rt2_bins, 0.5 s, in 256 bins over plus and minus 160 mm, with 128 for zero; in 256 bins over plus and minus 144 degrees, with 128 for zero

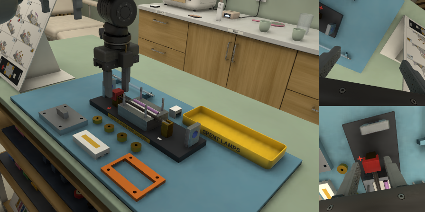R 607 -135 926, 0 0 -100, 97 -26 0, 44. L 626 70 1098, 0 0 -100, 0 100 0, 110. Camera 50 -554 1258, 78 40 -48, 49 -87 7

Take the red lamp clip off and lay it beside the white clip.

0 128 128 125 128 128 128 153 128 128 128 128 128 128 0
